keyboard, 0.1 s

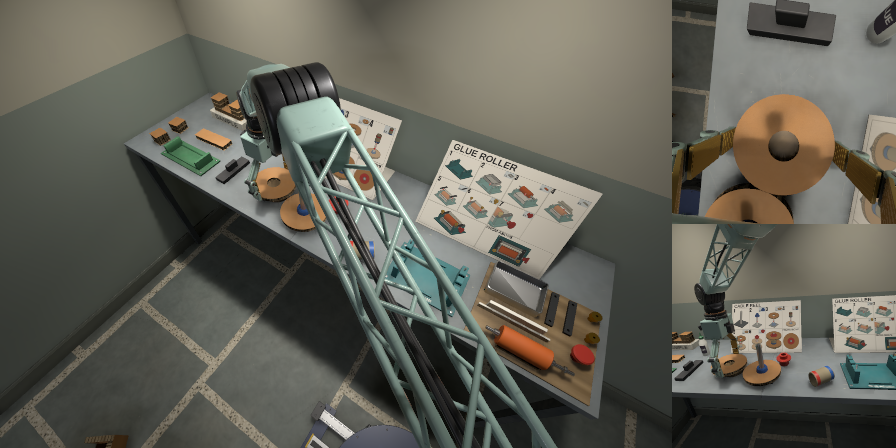R -239 833 815, 0 100 0, 55 0 84, 166. Base. Camera 864, 0 80 60, 100 0 0

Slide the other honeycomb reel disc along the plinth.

> z10
